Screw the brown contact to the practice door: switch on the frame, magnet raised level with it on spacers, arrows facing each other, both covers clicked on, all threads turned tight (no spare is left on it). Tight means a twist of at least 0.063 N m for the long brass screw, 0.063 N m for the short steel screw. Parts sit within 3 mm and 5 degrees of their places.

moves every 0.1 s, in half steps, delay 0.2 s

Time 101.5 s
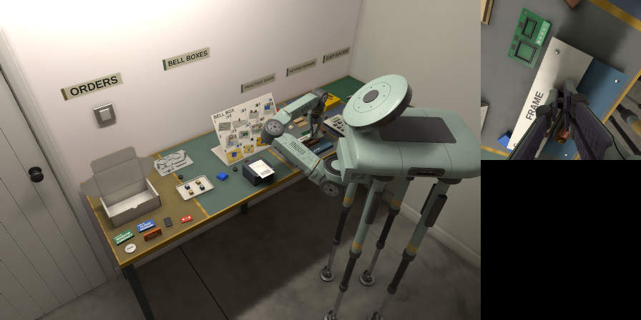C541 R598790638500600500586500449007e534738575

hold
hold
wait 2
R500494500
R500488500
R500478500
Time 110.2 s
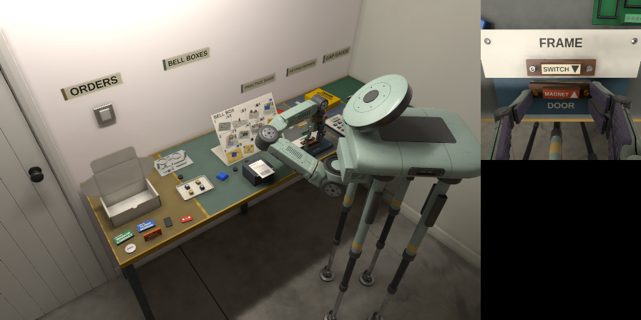C541 R595791623500600500583500555080e527739565

R498500499500544500500
R497500501499544502500
R498500499499530502500
R500500500498514499508
R501502498498488499500
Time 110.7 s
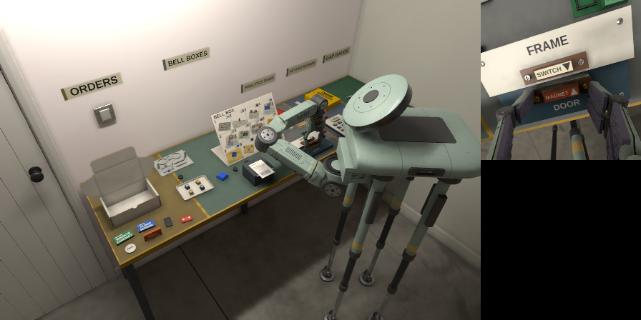C541 R595790623500600500596500527076e526742566

R503502499499464502500e504490500
R502500501501454503500
R502500501500454500496
R502500501500470500500
R500500500500490500482
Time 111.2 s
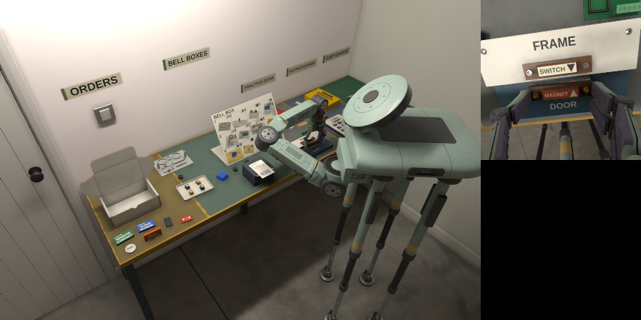C541 R595791623500600500585500552085e527739565

R500500500500516500500
R498500499500536500500
R498500499500546500500
R498500499500544500500
R499500497498532499500
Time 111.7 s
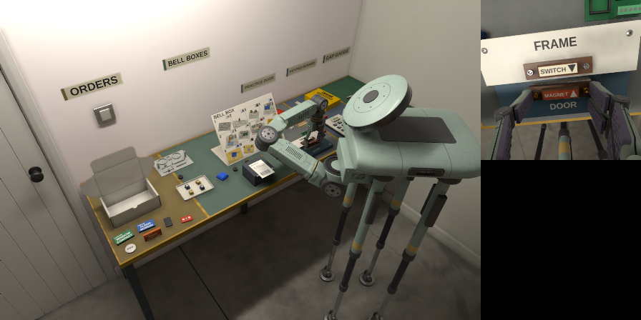C541 R595791623500600500592500539079e526741565

R499500497499516502508
R500502500499488502500
R503502499500464500500e503492499
R503502504500454500500
R503502504500456500496
